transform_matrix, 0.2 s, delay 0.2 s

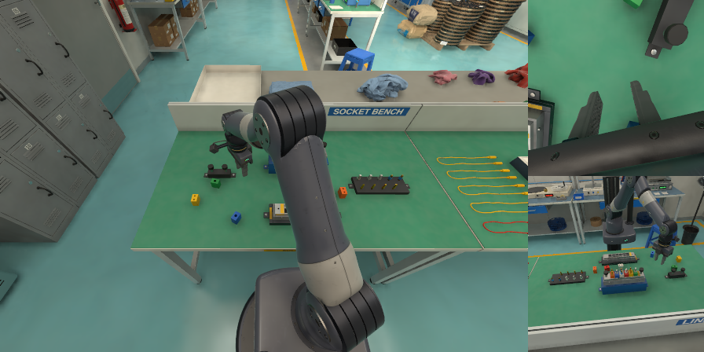R 532 242 104, -1 -1 -100, 84 54 -1, 38. Base. Head 0 52. Camera 17 155 713, 62 0 -78, 0 -100 0
matrix: -0.544 0.839 -0.008 0.532 0.839 0.544 -0.011 0.242 -0.005 -0.013 -1.000 0.104; gripper: 0.038
base: 0.000 0.000 0.000
head: 0.001 0.900

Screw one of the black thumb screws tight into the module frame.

matrix: -0.679 0.734 -0.007 0.574 0.734 0.679 -0.001 0.313 0.004 -0.005 -1.000 0.106
